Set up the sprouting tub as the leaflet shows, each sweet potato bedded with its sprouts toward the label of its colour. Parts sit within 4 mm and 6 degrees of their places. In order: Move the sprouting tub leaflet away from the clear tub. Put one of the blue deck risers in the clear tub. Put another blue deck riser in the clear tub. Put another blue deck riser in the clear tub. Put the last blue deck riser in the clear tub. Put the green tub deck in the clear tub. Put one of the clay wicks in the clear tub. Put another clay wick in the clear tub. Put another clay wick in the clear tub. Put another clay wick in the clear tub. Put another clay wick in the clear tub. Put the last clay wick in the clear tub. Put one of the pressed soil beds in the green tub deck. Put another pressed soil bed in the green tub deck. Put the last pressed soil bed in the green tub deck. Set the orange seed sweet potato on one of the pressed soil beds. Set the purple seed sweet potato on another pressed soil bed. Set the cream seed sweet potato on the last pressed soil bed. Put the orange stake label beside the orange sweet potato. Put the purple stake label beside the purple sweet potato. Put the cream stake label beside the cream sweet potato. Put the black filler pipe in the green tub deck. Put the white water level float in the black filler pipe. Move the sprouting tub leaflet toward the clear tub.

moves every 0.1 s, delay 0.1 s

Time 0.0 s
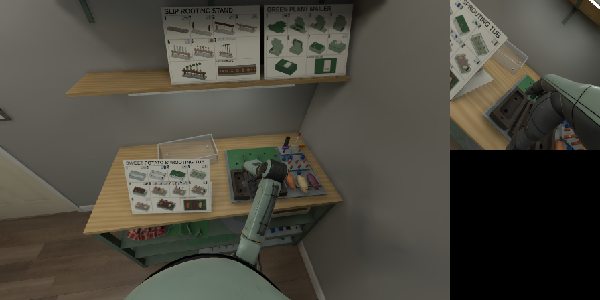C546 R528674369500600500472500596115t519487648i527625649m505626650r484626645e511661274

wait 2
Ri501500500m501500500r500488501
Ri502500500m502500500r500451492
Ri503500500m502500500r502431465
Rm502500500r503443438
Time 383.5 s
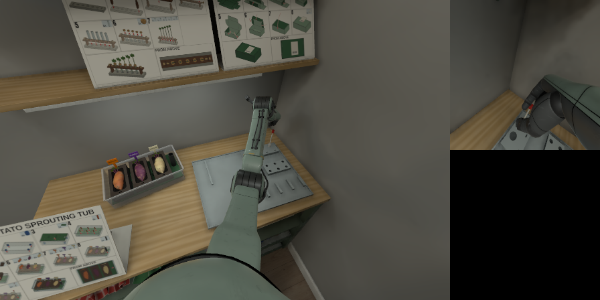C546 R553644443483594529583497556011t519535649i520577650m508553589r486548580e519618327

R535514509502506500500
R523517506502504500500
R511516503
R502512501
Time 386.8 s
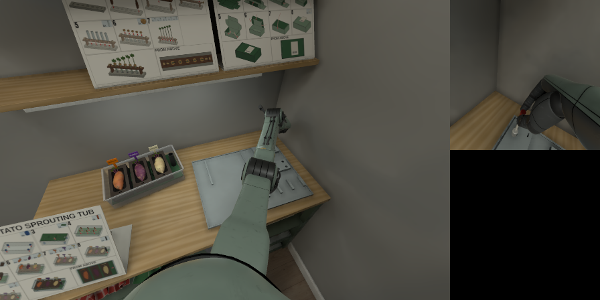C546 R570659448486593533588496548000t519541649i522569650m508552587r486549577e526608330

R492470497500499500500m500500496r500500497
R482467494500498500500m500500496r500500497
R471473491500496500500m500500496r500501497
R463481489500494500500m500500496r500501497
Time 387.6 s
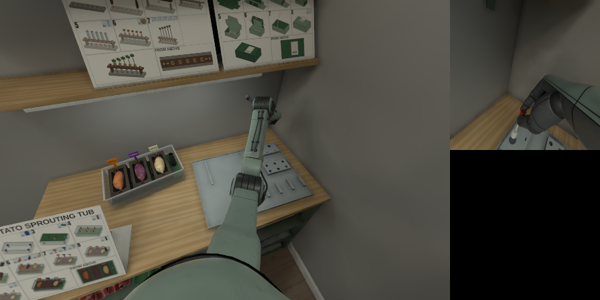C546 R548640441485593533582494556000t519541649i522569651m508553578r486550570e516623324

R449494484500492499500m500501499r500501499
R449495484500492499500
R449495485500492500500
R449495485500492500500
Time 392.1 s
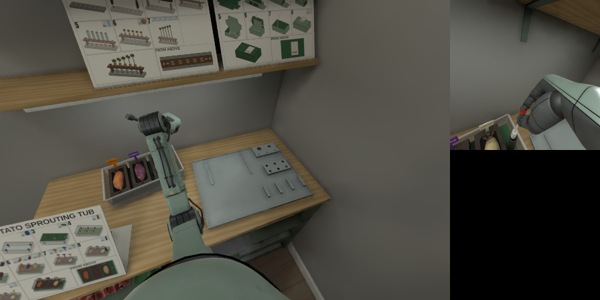C546 R429629404463589526537488592001t520541649i522569651m508554576r486551568e468643303

R503503494505500503500
R503502496503500502500
R502503498
R500504499
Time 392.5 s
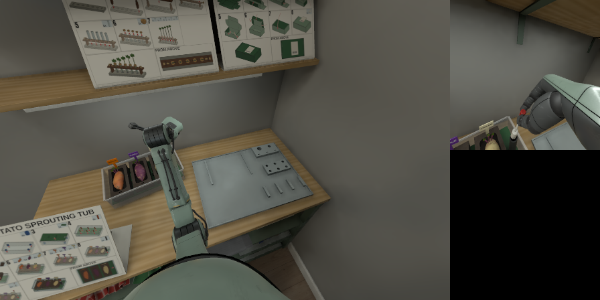C546 R430630401460585533537482591001t520541649i522569651m508554576r486551568e472648297

R500503499
R501502498
R501501498
R501501500
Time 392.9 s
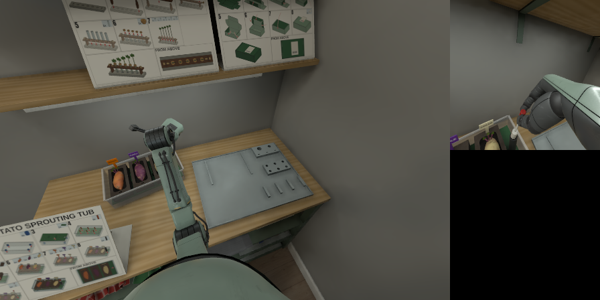C546 R431631400459585533537482591001t520541649i522569651m508554576r486551568e472649295

R497500507495500497500
R492500514490500494500
R489500517488500493500
R490501516489500494500
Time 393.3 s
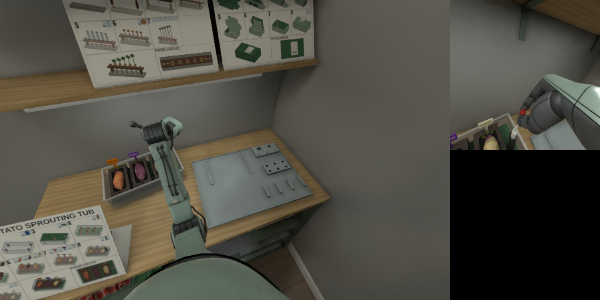C546 R429632403463589527536487592001t520541649i522569651m508554576r486551568e469645301

R495500510494500496500
hold
R501499499500500500500
hold
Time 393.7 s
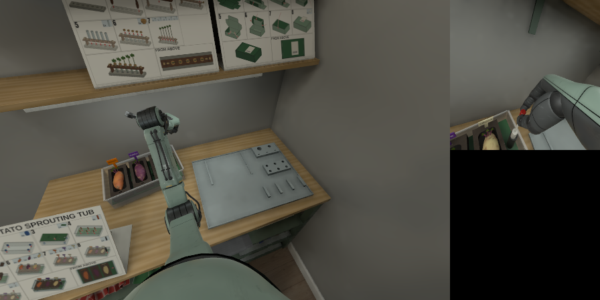C546 R427633407469594517536495593001t520541649i522569651m508554576r486551568e466637308

R500501500
R500509500
R500516500
R500521500
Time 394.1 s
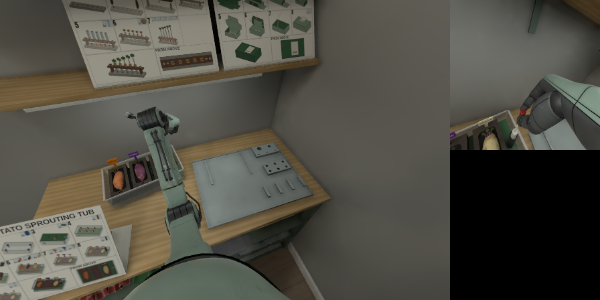C546 R427634407469593517536495593001t520541649i522569651m508554576r486551568e466638307

R500523500
R500524500
R500524500
R500524500t503511497
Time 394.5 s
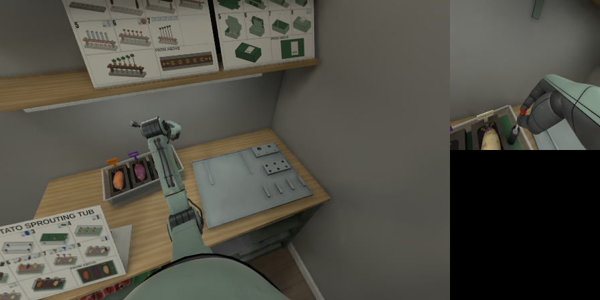C546 R427644407469593517536495593001t520541649i522569651m508554576r486551568e468642303

R500524500
R500523501
R500522500
R500517500
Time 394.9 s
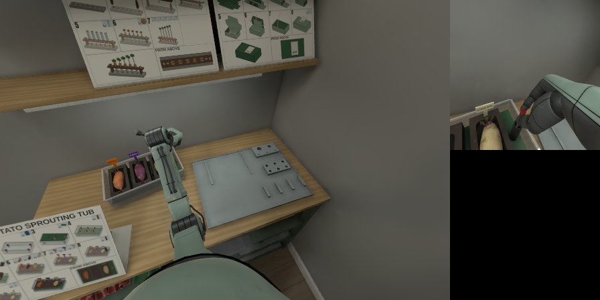C546 R427655407469593517536495593001t521541649i522569651m508554576r486551568e470645299

R500512500500501500500t501508498i501492497
R500507500t500503499i500497499
Rt500499500i500501500
hold
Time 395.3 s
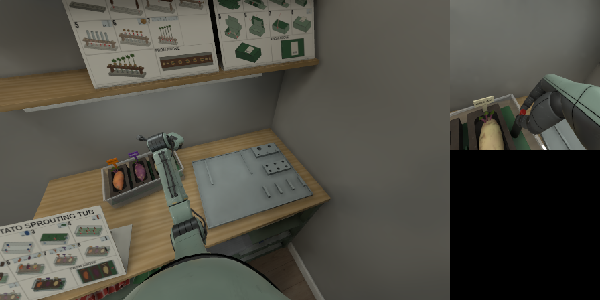C546 R427661407469593517537495593002t520541649i522569651m508554576r486551568e470647298

Rt500499500i500501500
Ri500501500
Rt501497500i500503500
Rt500495500i499507500m500499503r500499503
Ri499506500m500499504r500498507
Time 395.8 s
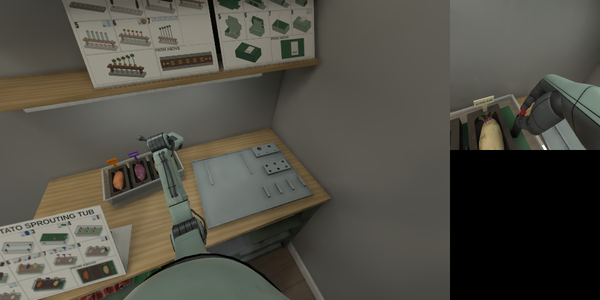C546 R427661407469593517537495593005t520538649i522571651m508554576r486551568e470647298

Rt499499500i499503500m500499509r500497508
R500498500t499501500m500500506r500499507
R500490500m499501505r500500505
R499481498m499500503r500500503
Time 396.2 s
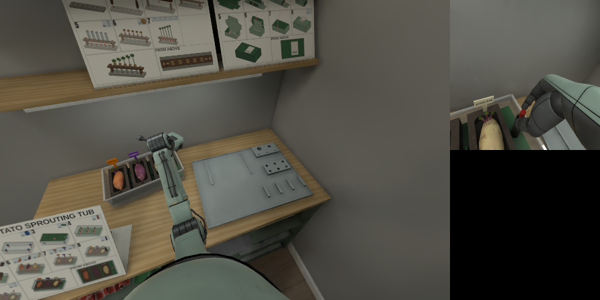C546 R427660407469593517537495593010t520535649i521577651m508553584r486548576e470647298

R494479492m500500503
R489481487
R489486487m500500502
R492491490
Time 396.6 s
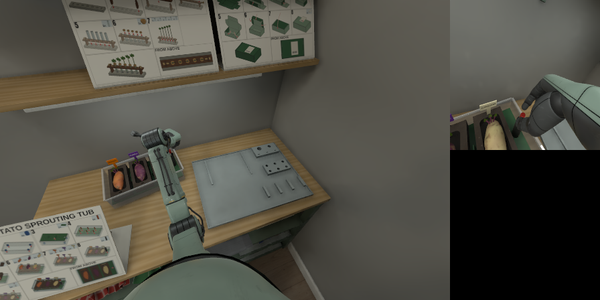C546 R424652404469593518537495593010t520536649i521577651m508553587r486548579e468646298

R496496495m500499502
hold
hold
hold
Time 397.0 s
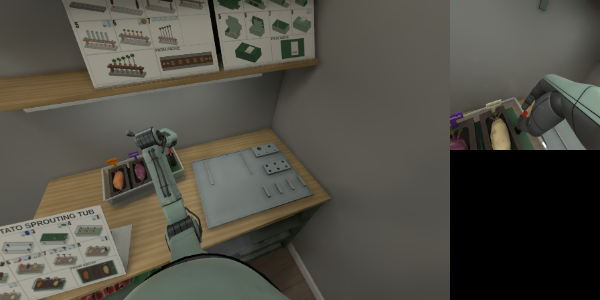C546 R422649401469593517537495593009t520536649i521577651m508552590r486548579e467646298

Rt500495501i500507501m499500505
Rt499481502i501521502m498506526
Rt500465501i504533501m498533550
Rt501464499i508536498m501560550
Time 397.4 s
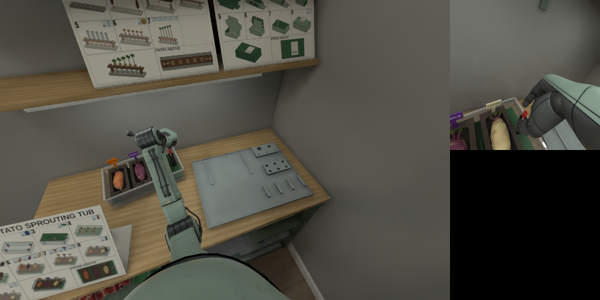C546 R422649402469593517537495593030t519523651i522592653m506554609r486548579e467645298

Rt501470496i505524497m501558529
Rt500484497i506514497m501540508
Rm501519500
Ri502503499
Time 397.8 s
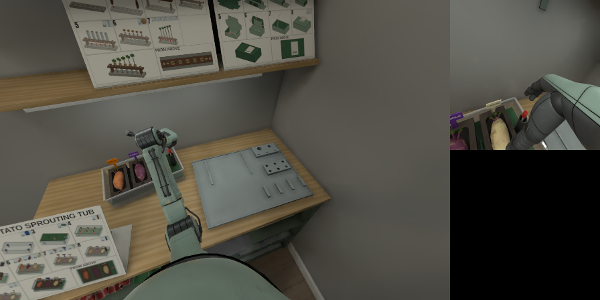C546 R422649402469593517537495593115t519488648i530624650m508621650r486548579e467645298

hold
R499500499t500501501i500496501m500498500
R493501494499498500500t500505501i500492501m500494500
R486502487498496499500t500508501i500490500m500491500
R478503480497495498500t500510501i500490500m500490500
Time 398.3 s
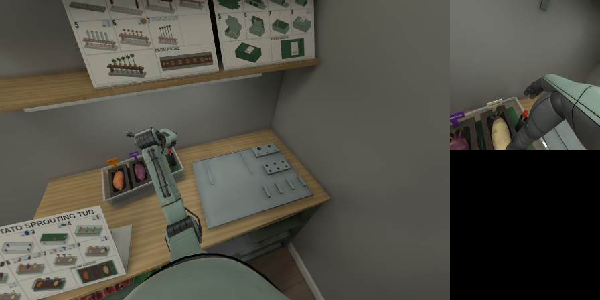C546 R421650400469594516535496593114t519488648i531620650m508623650r486548579e466646298

R472504475496494498500t500509501i500491500m500489501
R467505472496493498500i500490500m500489500
R465505470495492498500t500504499i500490500m500489500
R465505468495492497500t500504498i500489500m500489500
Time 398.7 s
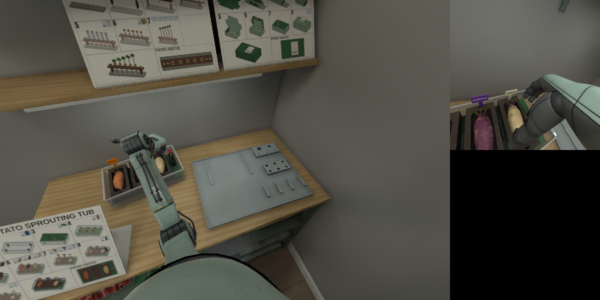C546 R409651389470595509527499596087t519501650i531607650m508609650r486548579e462646294

R465505468495492497500t500507499i500489500m500490500
R464505469495492497500t500509500i500489500m500489500
R464505469496492497500t500510500i500490500m500489500
R465505469496491497500t500510500i500490500m500489500
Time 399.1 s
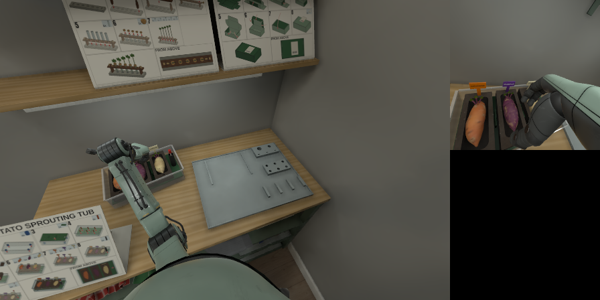C546 R393654375474597499515505599066t519508649i531593650m508595650r486548579e455645290

R467505470496492497500t500510500i500490500m500490500
R472504474496493497500t500510500i500495500m500495500
R477503480497494498500t500511500i500495500m500495500
R484501486498496499500t500511500m500496500
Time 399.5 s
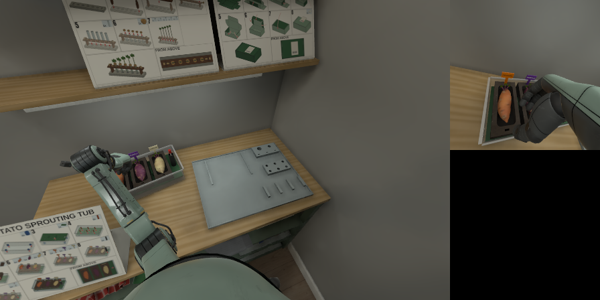C546 R379656361480598491503510599041t519521649i531581650m508582650r486548579e448643287

R490501491498498499500t500501500i500499500m500499500
R495501496499499500500t500504499i500497499m500496499r500500499
Rt500502500i500499500m500499500r500500501
Rt500505500r500500501
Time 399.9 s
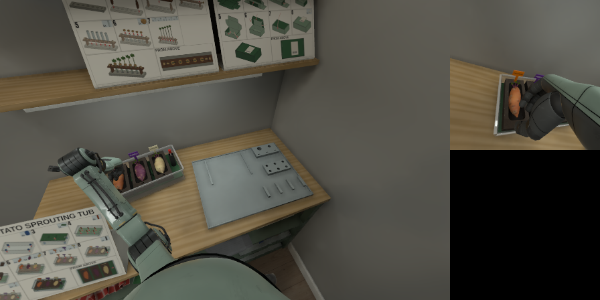C546 R374657357482598488500512599031t519528649i531578650m508579650r486548579e445642286

Rt500501500
R501499500t500504499i500498499m500498499r500500499
R501496500t500501500i500500499m500499500r500500499e500497500
R500491500t500502500i500501500m500501500r501500500e500491500
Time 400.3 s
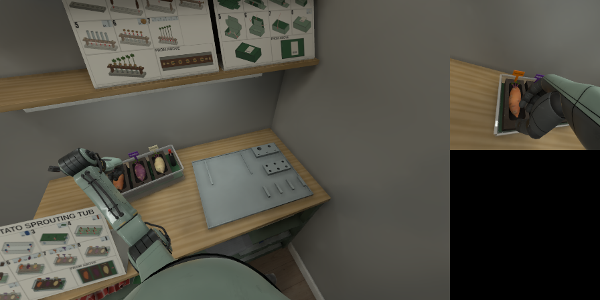C546 R374657357482598488499513599025t520533648i531577650m508578650r486548580e445642286

R500484500r500500501e500484500
R500479500m500501500e500480500
R500474500e498477501
R500475500e499478501
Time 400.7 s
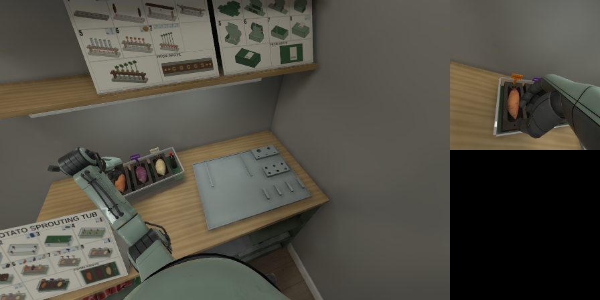C546 R374656357482598488499513599025t520534649i531578650m508578650r487548580e445642286

R500479500e500479500
R500479500e500479500
R500478500e500479500
R500479500e500480500
